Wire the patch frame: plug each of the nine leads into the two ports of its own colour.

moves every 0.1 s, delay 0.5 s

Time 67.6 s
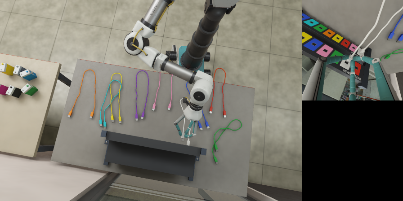C578 R545758259488580442599503484007t500481699i505502698m496503697e487711361

R499498493
R499498492
hold
hold
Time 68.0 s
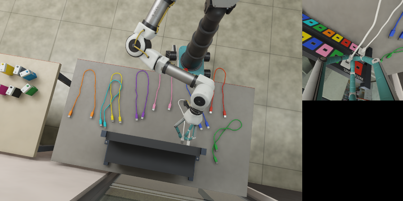C578 R545758255487583446598502481007t500481699i505502698m496503697e490709357

hold
hold
Rt500490500i505503500m492505502
Rt500489500i509505500m487507503
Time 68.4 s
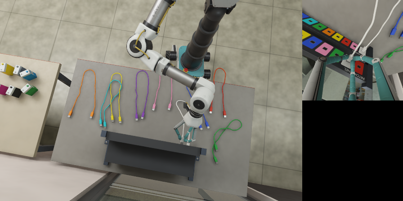C578 R545758253488584446598502481007t500480699i506502698m497502696e491709356

R501499498t500489500i508506500m486508504
Rt500494500i504503500m493504502
Rt500499500i498500501m500500501
Rt500502501i496498501m503498501
